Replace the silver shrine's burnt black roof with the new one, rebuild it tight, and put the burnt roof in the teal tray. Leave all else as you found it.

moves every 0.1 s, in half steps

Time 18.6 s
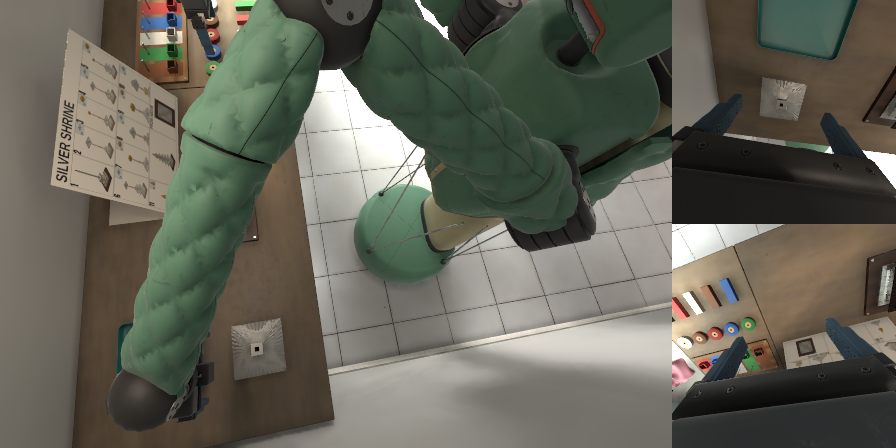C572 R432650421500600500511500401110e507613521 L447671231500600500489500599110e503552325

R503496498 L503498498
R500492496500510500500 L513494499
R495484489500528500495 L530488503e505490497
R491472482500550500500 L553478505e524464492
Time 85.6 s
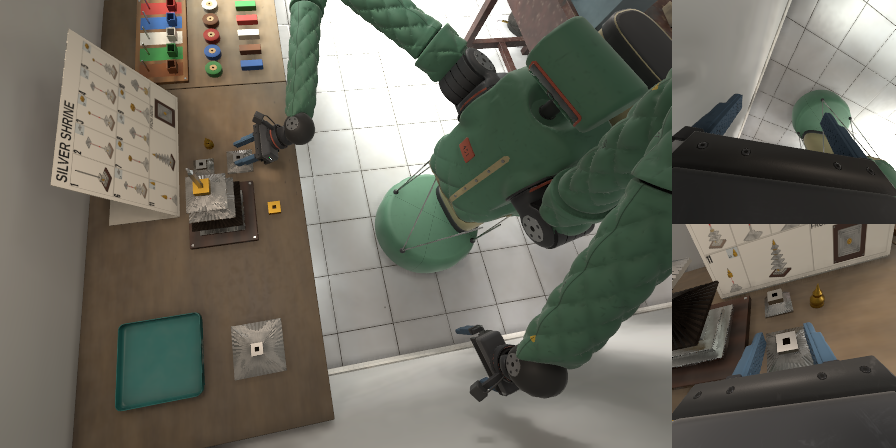C572 R440707372413547486484500599054e502650501 L596691233500600500462500592110e619549323

R524406482e505458490
R523404469e499454475
R518406458e493452467
R515406448e490450454
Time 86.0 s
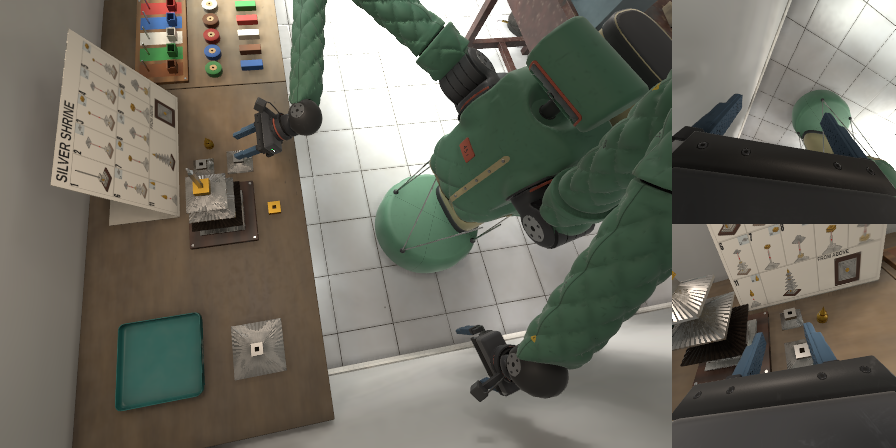C572 R444688366413547485484500599054e503640497 L596691233500600500462500592110e619549323

R512412443e487454449
R509412435e485454441
R504418431e485452434
R501422426e485452427
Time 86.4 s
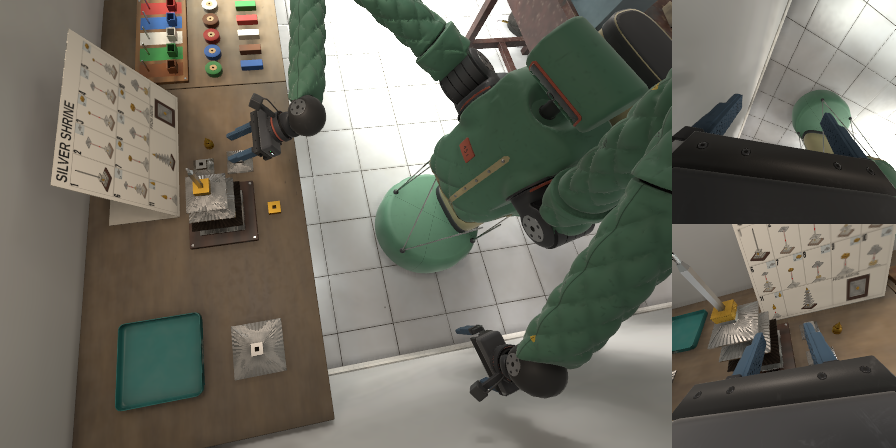C572 R445670353413547486484500599054e501629486 L596691233500600500462500592110e619549323

R496432422e485460422
R489442418e481468417
R477462418e479480414
R466490427e476496423
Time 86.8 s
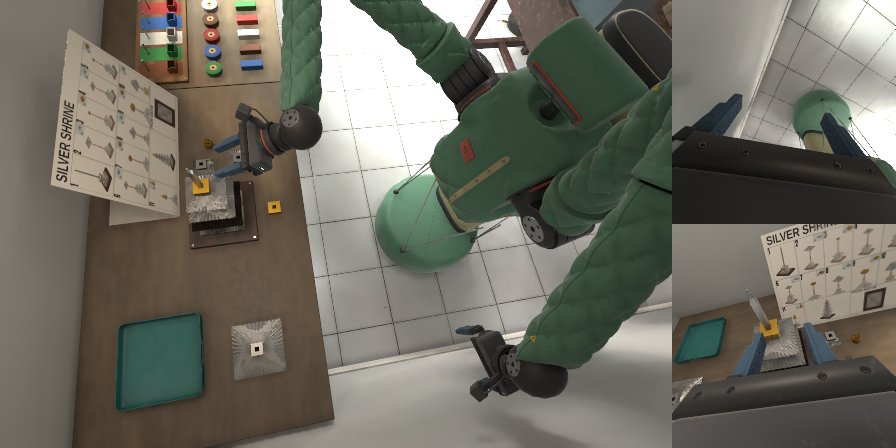C572 R442659336413547486484500599054e498621469 L596691233500600500462500592110e619549323

R458518444e475514438
R458538467e477526460
R464548485e480532475
R472540494e483528485
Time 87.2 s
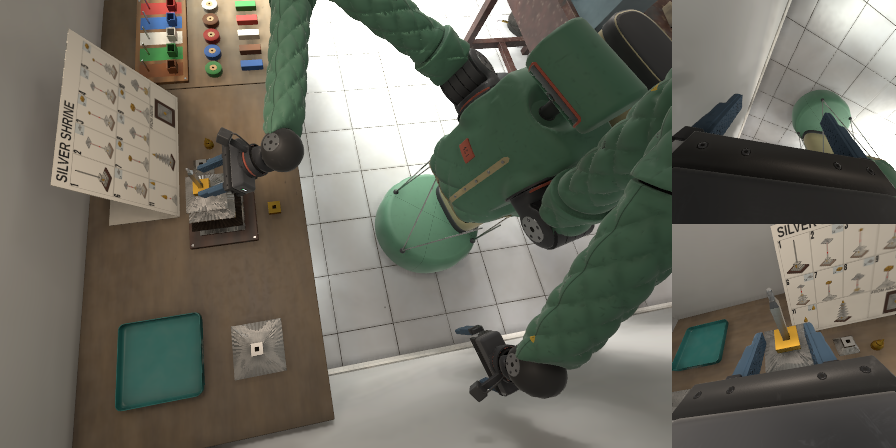C572 R433666328413547486484500599054e494624460 L596691233500600500462500592110e619550323

R483526499
R494510499
hold
hold
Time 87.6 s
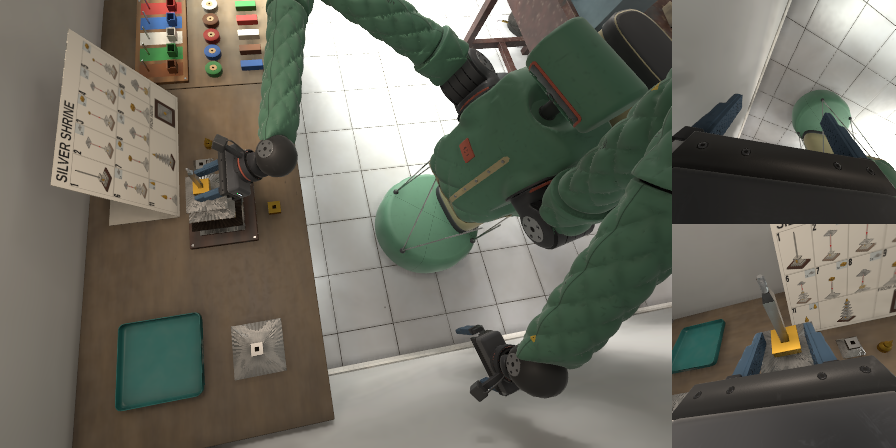C572 R431670327413547486484500599054e493626459 L596691233500600500462500592110e619549323

hold
R503496501500500500460
R503496501500500500460
R503496498500500500460
R503498498501500502460
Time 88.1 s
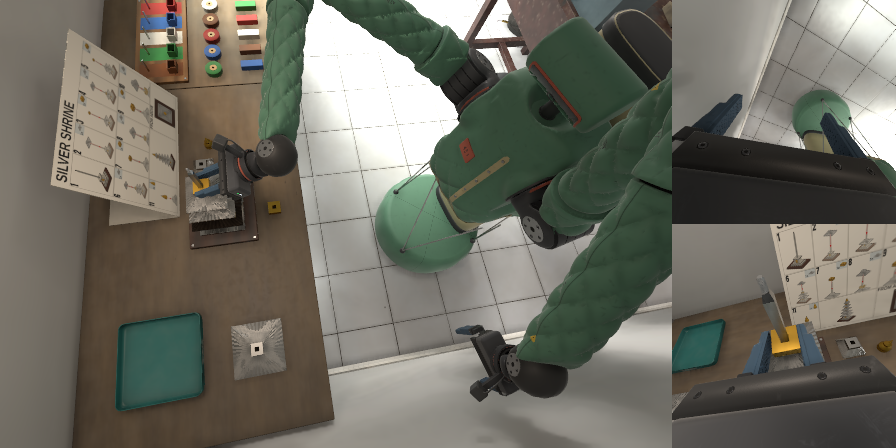C572 R431670327413547486484500599035e493626459 L596691233500600500462500592110e619549323

R503498498501500502464
hold
R502486499
R502466499500498500500
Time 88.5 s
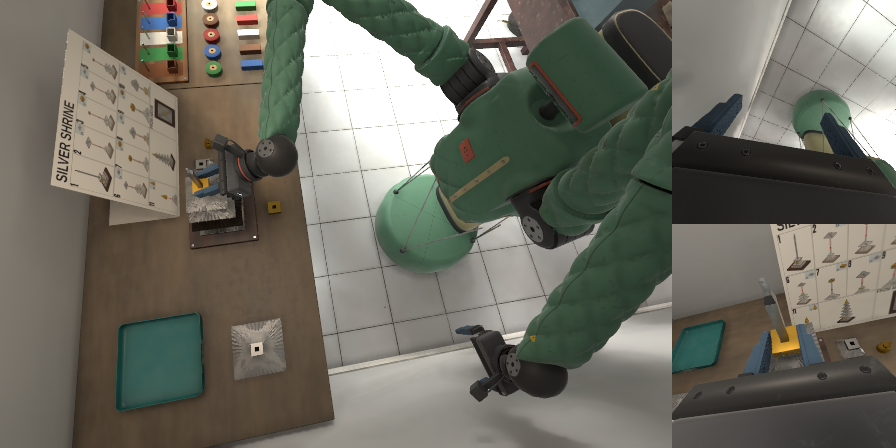C572 R431668327413547486484500599035e493626459 L596691233500600500462500592110e619549323

R503436501e509480499
R503406501e515466498
R503388498e517460494
R503380498e516462492
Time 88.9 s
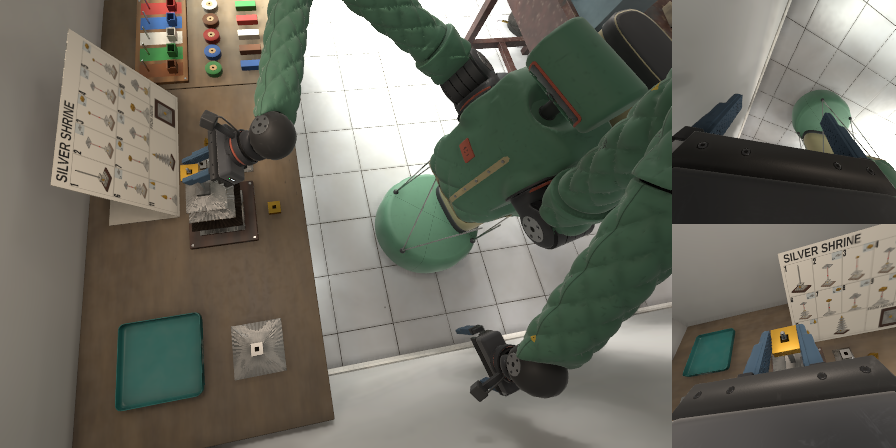C572 R431649327413547485483500599035e496619460 L596691233500600500462500592110e619549323

R510392496e514466489
R519412493e514470484
R535450485e508478479
R558494476e500490477
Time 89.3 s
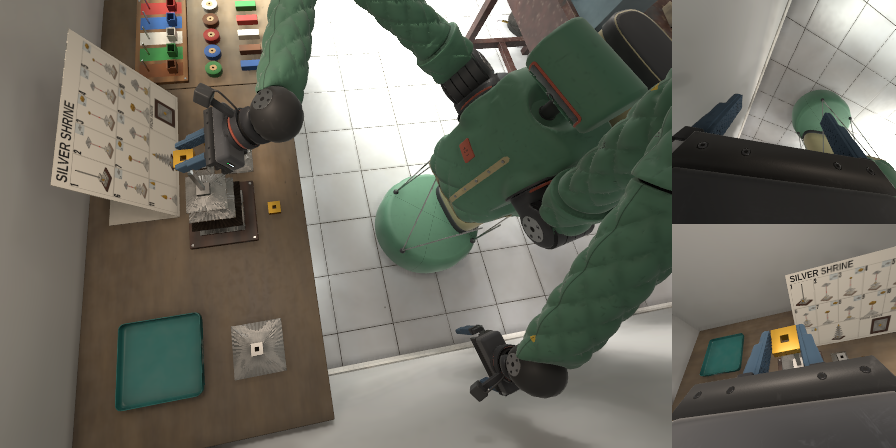C572 R436634325413547485483500599035e500611459 L596691233500600500462500592110e619550323

R570538473e491502475
R573568473e487512472
R571584474e483520468
R567590479e480524468
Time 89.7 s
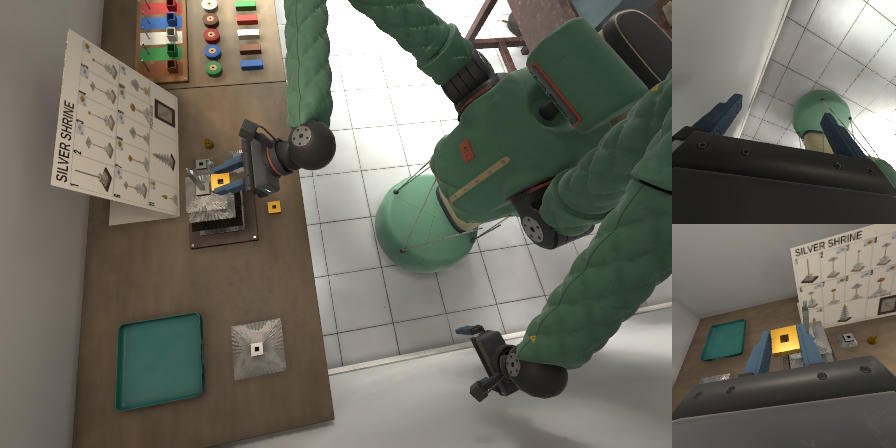C572 R451650320413546485483500598035e498612454 L596691233500600500462500592110e619550323

R562594482e478528464
R554596485e478532464
R552600484e476536461
R548600486e475540459
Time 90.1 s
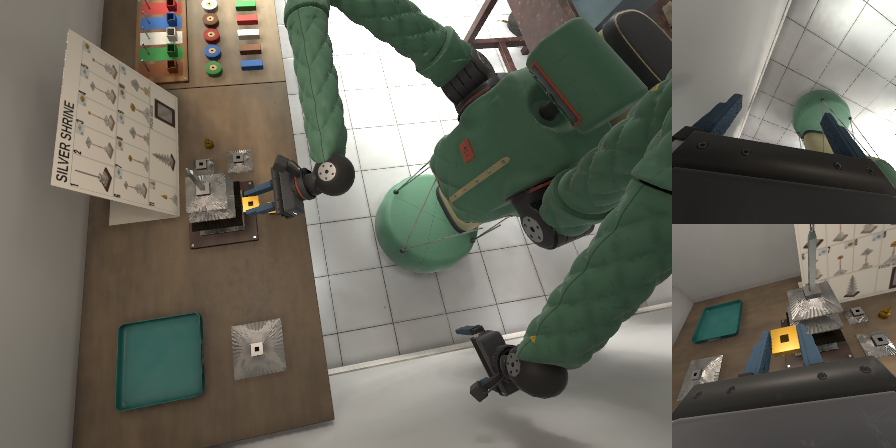C572 R462671316413546485483500599035e494618448 L596691233500600500462500592110e619550323

R545604489e472546456
R539606490e473550458
R532608492e473554458
R525608494e475558459
